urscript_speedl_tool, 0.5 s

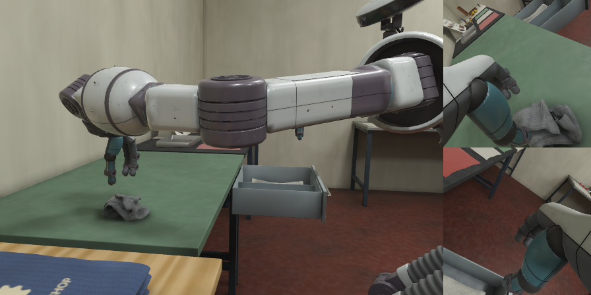R 388 221 1819, 1 100 6, 16 -6 99, 71, tips 22 13 153, 30 103 154, 6 104 155. L -280 238 1012, 0 100 3, -29 3 -96, 70, tips 22 -13 153, 30 -103 154, 5 -103 154. Base. Camera 1149, 0 16 99, 100 -1 0

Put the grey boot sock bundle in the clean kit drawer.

speedl(in_tool([0.000, 0.000, 0.000, 0.00, 0.00, 0.00]), a=5) # right
rq_move(104) # right
set_thumb([0.000, 0.000, 0.000]) # right
set_index([0.000, 0.000, 0.000]) # right
set_middle([0.000, 0.000, 0.000]) # right
speedl(in_tool([-0.003, 0.018, 0.012, 0.00, 0.00, 0.00]), a=5) # left
rq_move(103) # left
set_thumb([0.000, 0.000, 0.000]) # left
set_index([0.000, 0.000, 0.000]) # left
set_middle([0.000, 0.000, 0.000]) # left
set_base([0.000, 0.000, 0.000])
